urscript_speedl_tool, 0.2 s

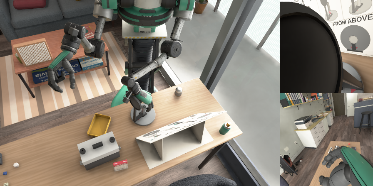R -249 613 472, 34 66 -67, -89 -1 -45, 27, tips 15 26 125, 24 67 126, 7 68 126, -10 40 66, -21 39 59. L 70 1022 646, -1 100 0, -97 -1 25, 26, tips 15 -25 125, 24 -67 125, 7 -65 125, -10 -41 66, -21 -39 60. Base. Camera 1109, 4 80 60, 100 -4 0

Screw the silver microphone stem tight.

speedl(in_tool([0.000, 0.000, 0.000, 0.00, 0.00, 0.00]), a=5) # right
rq_move(182) # right
set_thumb([0.000, 0.000, 0.000]) # right
set_index([0.000, 0.000, 0.000]) # right
set_middle([0.000, 0.000, 0.000]) # right
set_ring([0.000, 0.000, 0.000]) # right
set_little([0.000, 0.000, 0.000]) # right
speedl(in_tool([0.000, 0.000, 0.000, 0.00, 0.00, 0.00]), a=5) # left
rq_move(193) # left
set_thumb([0.000, 0.000, 0.000]) # left
set_index([0.000, 0.012, -0.003]) # left
set_middle([0.000, 0.015, -0.003]) # left
set_ring([0.000, 0.000, 0.000]) # left
set_little([0.000, 0.000, 0.000]) # left
set_base([0.000, 0.000, 0.00])
